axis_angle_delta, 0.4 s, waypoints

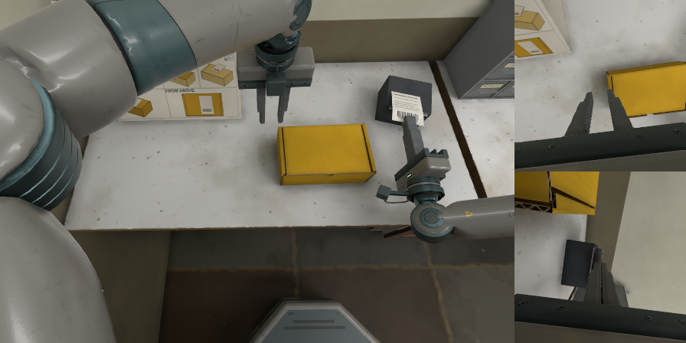R 733 -166 98, 99 -10 -7, 7 -1 100, 0. L 715 182 161, 0 0 -100, 3 -100 0, 30. Base. Camera 383 211 636, 38 1 -92, -1 -100 -1

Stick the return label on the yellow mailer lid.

right position: -6.9 5.1 3.0; rotation: -0.01 -0.08 1.00 14.0; gripper: 0.0
left position: 0.0 -2.0 -0.5
base: 0.0 0.0 0.0
